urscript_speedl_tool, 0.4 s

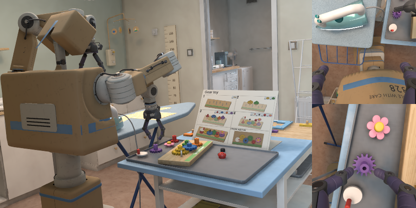R -34 409 1601, 6 99 11, 89 0 -46, 36, tips 0 -26 146, 0 26 147. L -308 76 1566, 0 100 0, 86 0 -51, 126, tips 0 75 146, 0 -74 147. Base. Camera 489, -1 15 99, 100 7 0

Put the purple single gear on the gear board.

speedl(in_tool([-0.003, -0.004, 0.014, 0.00, 0.01, 0.00]), a=5) # right
rq_move(182) # right
set_thumb([0.000, 0.000, 0.000]) # right
set_index([0.000, 0.000, 0.000]) # right
speedl(in_tool([0.000, 0.000, 0.000, 0.00, 0.00, 0.00]), a=5) # left
rq_move(0) # left
set_thumb([0.000, 0.000, 0.000]) # left
set_index([0.000, 0.000, 0.000]) # left
set_base([0.000, 0.000, 0.000])
